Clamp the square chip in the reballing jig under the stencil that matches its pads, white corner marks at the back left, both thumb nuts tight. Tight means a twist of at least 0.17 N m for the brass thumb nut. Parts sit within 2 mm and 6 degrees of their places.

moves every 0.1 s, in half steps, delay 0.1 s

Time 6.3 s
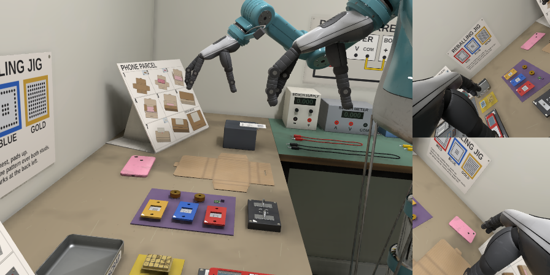C515 R505532502500600500400500503096t515488623i521606624m504606625e586504544 L543521398500600500600500497096t515512623i521394624m504394625e602527366

hold
B501505500
B502518500
B503531500
B503535500
B503528500
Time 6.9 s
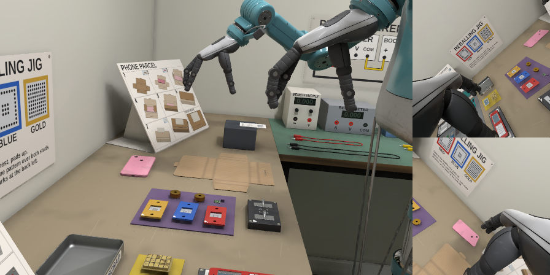C515 R504532493500600500400500503096t515488623i521606624m504606625e585504537 L541521389500600500600500497096t515512623i521394624m504394625e601527360

B502514500
hold
hold
hold
hold
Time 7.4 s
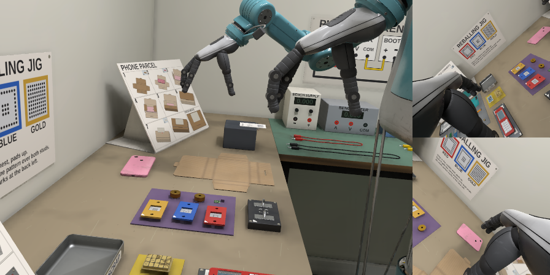C515 R503532488500600500400500503096t515488623i521606624m504606625e584504530 L541521384500600500600500497096t515512623i521394624m504394625e600527352

hold
hold
hold
hold
hold
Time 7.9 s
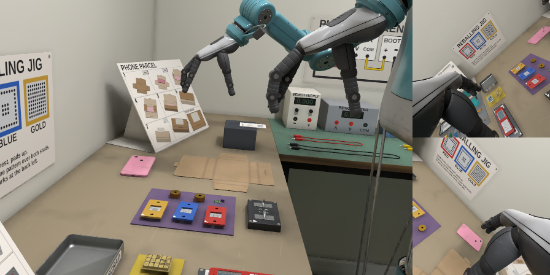C515 R503532487500600500400500503096t515488623i521606624m504606625e584504530 L541521384500600500600500497096t515512623i521394624m504394625e600527352

R500504500 L500504500
R500514500e501520494 L500512500e500512498
R500526500e501538492 L500526500e495524494
R500540500e501552492 L498540500500500498500e493536491
R498550500e501556492 L496554500e501542492
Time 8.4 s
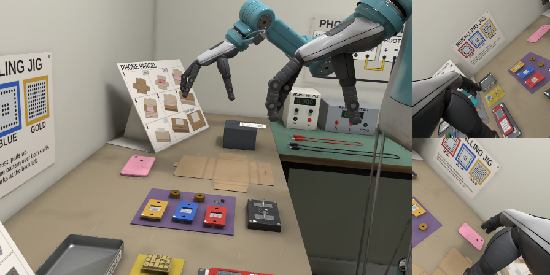C515 R503536487500600500400500503096t515488623i521606624m504606625e584508529 L541525384500600500600500497096t515512623i521394624m504394625e600529351

R500556500e503558492 L496562500500500498500e507548495
R500550500e499554494 L498558500500500498500e504548500
R500546500e499554494 L498554500500500496500e500546500
R500542500e498550496 L498548500e496544500
R500540500e498548496 L496548500e496544500
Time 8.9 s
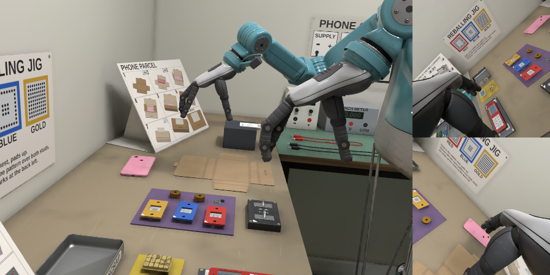C515 R503550487500600500400500503096t515488623i521606624m504606625e585523527 L540540384503600500600497497096t515512623i521394624m504394625e601541350

R500540500e496548496 L496548500502500498500e498544500
R500542500e498548496 L498550500502500496500e498544500
R500540500e496548498 L498550500500500496500e496544500
R500544500e498550496 L498554500e498546500
R500544500e498552496 L496554500500500496500e498546500
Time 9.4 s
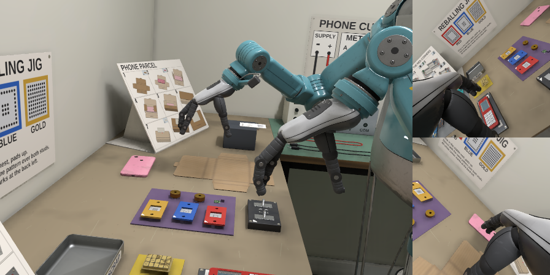C515 R503560487500600500400500503096t515488623i521606624m504606625e584536526 L539553384505600500600495497096t515512623i521394624m504394625e600553350

R500540500e497550494 L498550500e496544500
R500536500e495550494 L498546500500500496500e494544501
R500528500e491548495 L498538500e488544503
R500516500e493534495 L498522500e488530503
Re497516494
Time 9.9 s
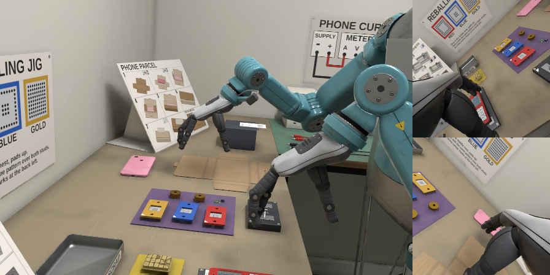C515 R503570487500600500400500503096t515488623i521606624m504606625e583549525 L539565384508600500600492497096t515512623i521394624m504394625e599565351

hold
hold
L500504500
R500502500
Rm500499500
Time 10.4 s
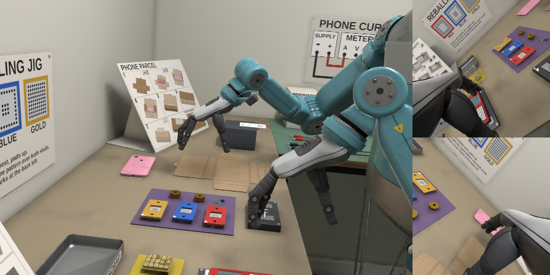C515 R503570487500600500400500503096t515488623i521606624m504606625e583551525 L539565384508600500600492497096t515512623i521394624m504394625e598566351

Ri498500500m500488501
Ri496500500m500457488
Ri495500500m501442464
Rm502457455
Ri498500500m502481466
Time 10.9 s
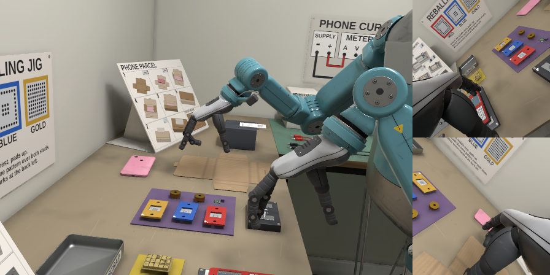C515 R503570487500600500400500503076t515488623i517605624m505553602e583551525 L539565384508600500600492497096t515512623i521394624m504394625e598566351

hold
Rm500498493
Rm500500495
R502500498t500505501i500495501 L496494498e485488472
R503502492t500510501i500490501 L489484491e460468432
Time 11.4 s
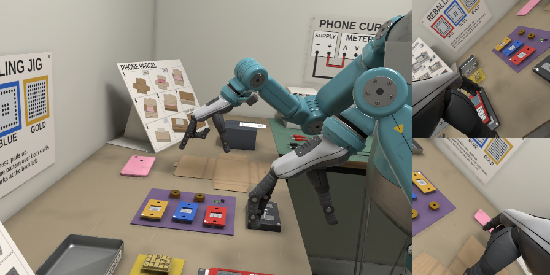C515 R503570487500600500400500503071t515488623i516605624m506544575e583551525 L539565384508600500600492497096t515512623i521394624m504394625e598566351

R504504481t500512501i500488501 L477468478e440448412
R507508469500498500500t500511499i500487495 L462448466e426430412
R508508461500490500500t500511494i500487488 L451430459e425418422
R511510456500478500500t500512486i500487483 L446422454e432418437
R511508456500464500500t501511484i501490488 L444420452e442420448
